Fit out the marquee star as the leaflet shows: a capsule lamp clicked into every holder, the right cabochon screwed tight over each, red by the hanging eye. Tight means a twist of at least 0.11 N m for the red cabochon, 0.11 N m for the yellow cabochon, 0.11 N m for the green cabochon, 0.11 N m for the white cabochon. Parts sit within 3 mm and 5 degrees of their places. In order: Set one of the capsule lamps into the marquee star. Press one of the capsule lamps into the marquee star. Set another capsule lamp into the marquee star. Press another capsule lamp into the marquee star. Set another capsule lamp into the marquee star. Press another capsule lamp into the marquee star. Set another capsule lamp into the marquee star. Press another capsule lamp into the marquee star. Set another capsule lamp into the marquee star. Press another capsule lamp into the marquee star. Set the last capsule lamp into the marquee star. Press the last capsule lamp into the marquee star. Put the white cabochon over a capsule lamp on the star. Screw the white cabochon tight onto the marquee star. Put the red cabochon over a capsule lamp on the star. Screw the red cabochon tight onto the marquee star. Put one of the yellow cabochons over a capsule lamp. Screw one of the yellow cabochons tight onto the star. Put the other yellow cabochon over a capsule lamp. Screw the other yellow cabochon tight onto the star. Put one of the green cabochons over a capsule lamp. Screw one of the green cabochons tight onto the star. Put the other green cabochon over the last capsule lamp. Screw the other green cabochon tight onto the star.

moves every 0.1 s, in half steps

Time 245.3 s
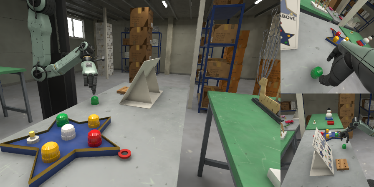C516 R434560469500600499534499406039t519516648i519596650m508553590r487549580e343542500

hold
hold
hold
R500522500t500501500i500499500
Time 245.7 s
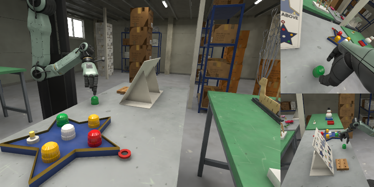C516 R434561469500600500535500406039t519516648i519596650m508553590r487549580e342542500

R502544501t501505500i501495500m500500499r500500499
R502552501t500501500i500498500m500499500r500499500
R500546500t500504500i500496500r500499500
R500532500t500504500i500495500r500500501
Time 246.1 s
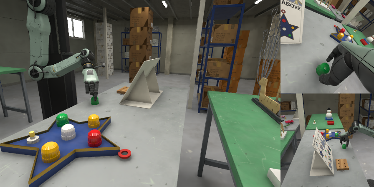C516 R434571469500600500535500406034t520519648i519593650m508552590r487548580e338541500

R500518500
Rt500503500i500495500m500501500
Rt500503500i500495500
Rt500503500i500495500
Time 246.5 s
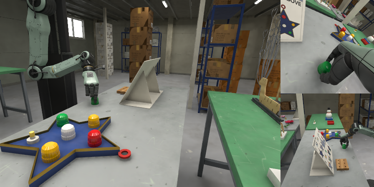C516 R434573469500600500535500406027t519523648i520586650m508552590r487548580e337541500

Rt500504500i500494500
Rt500504500i501494500
Rt500502500i500496499r500500499
R500498500t500506499i501493498m500500497r500500497
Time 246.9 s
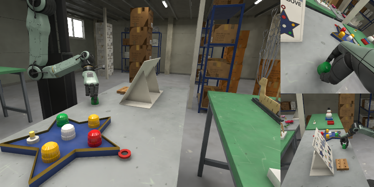C516 R434573469500600500535500406024t519524649i520583650m508553590r487548580e337541500

R500482500t501511498i501489497m500499496r500500496
R500460500t501512498
R499436493500496500500t501513498i501489498m500500496r500500496
R494422482499490502500t501512498m500500496
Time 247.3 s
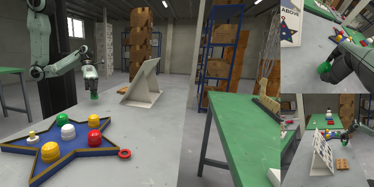C516 R434562468500600500538500407023t519526649i520582650m508552584r487548575e340541500

R492434462499484502500m500500496r500500497
R489454443500480500500m500500496r500501497
R487468438500480500500
R487478438498480499500m500500496r500501497
